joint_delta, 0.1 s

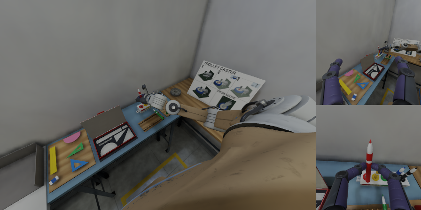R joints 24 32 -39 101 7 -53 132, 576 -277 1028, 88 -2 -48, 0 -100 3, 8, tips 0 -11 146, 0 13 146. L joints -24 43 52 130 -59 30 157, 329 310 1227, 62 -78 -7, -78 -62 8, 126, tips 0 75 146, 0 -74 147. Torso joints 628. Base. Head -37 46. Camera 79 -47 1499, 56 -42 -72, -60 -80 0

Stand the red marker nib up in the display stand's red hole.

R482489439432653655442492t500513493i500478489 B500500500 E500499
